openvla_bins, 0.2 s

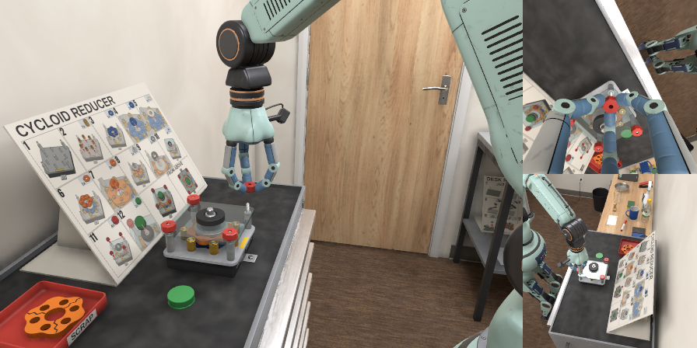R -23 19 750, 1 93 37, 23 36 -90, 18, tips 0 -16 145, 16 9 146, -14 8 145. Base. Camera 1380, 0 -93 -37

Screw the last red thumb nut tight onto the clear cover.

127 137 128 126 96 115 5 128 128 128 128 128 128 128 128 128 128 128 128
